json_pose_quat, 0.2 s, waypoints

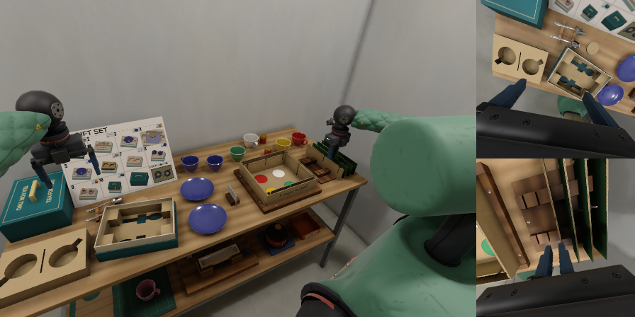R 592 -515 112, 0 0 -100, -10 -100 0, 13. L 735 473 296, 0 0 -100, 0 -100 0, 110. Base. Camera 46 355 755, 68 -43 -59, -52 -85 2
{"right": {"position": [0.592, -0.515, 0.112], "rotation": [0.002, -0.999, 0.048, -0.002], "gripper": 0.013}, "left": {"position": [0.735, 0.473, 0.296], "rotation": [0.001, -1.000, -0.001, 0.001], "gripper": 0.110}, "base": [0.000, 0.000, 0.000]}

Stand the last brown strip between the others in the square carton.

{"right": {"position": [0.623, -0.522, 0.102], "rotation": [0.000, -0.999, 0.053, -0.001]}, "left": {"rotation": [0.000, -1.000, -0.001, 0.000]}, "base": [0.000, 0.000, -0.001]}
